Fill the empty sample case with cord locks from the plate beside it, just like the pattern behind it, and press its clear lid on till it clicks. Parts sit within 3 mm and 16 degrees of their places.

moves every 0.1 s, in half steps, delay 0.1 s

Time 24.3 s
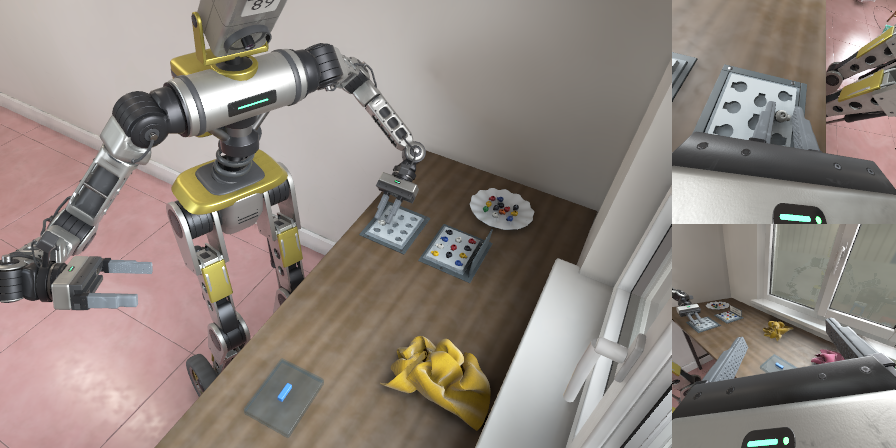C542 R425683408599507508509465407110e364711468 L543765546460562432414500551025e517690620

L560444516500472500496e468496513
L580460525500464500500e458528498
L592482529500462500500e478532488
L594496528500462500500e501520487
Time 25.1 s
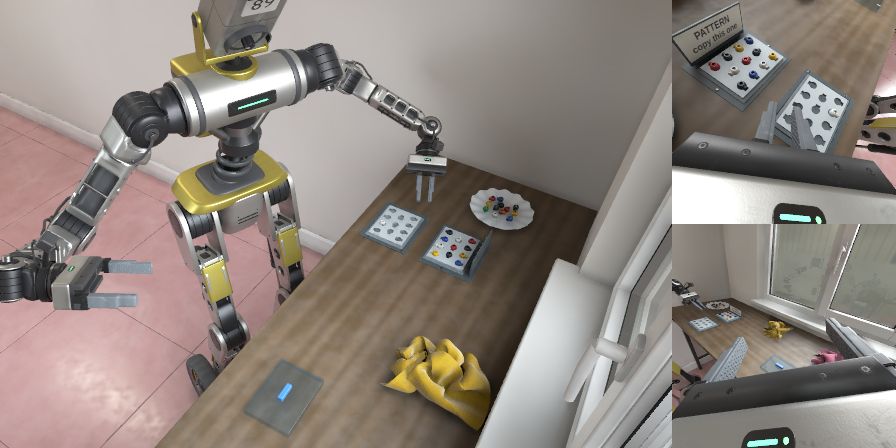C542 R425683408599507508509465407110e364711468 L574754556495562421400500506021e513692620

L588500526500462500500
L588502526500462500500
L588502526502462499500
L592504524502462499500
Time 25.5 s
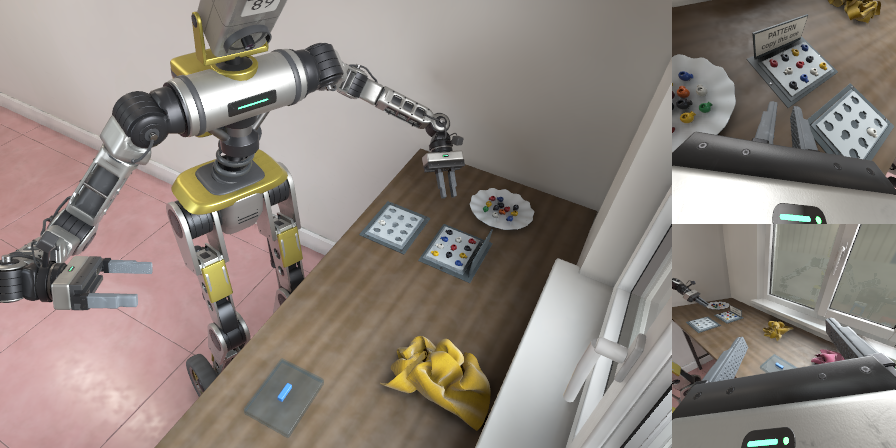C542 R425683408599507508509465407110e364711468 L594754562518561423403500477021e518694617

L596510524500462500500e542500480
L595520518500464500500
L586526511502468499500
L562528503502478499500
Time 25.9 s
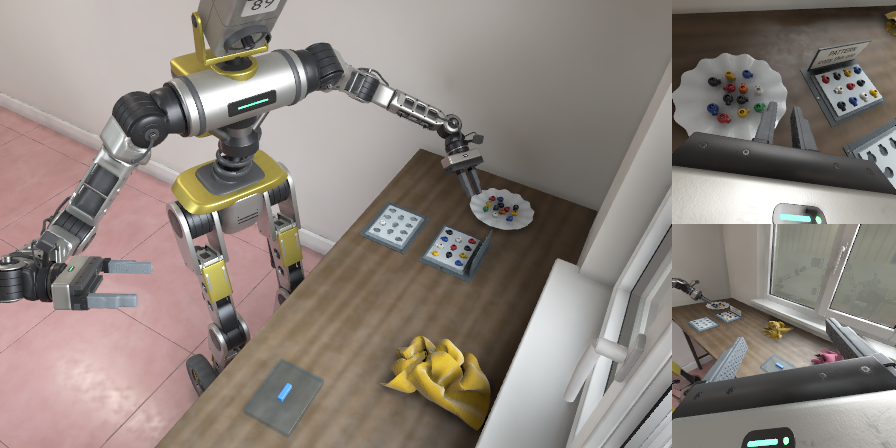C542 R425683408599507508509465407110e364711468 L614756567538561431413499451021e527695612

L534524497500486500500
L514516496
hold
L500502500
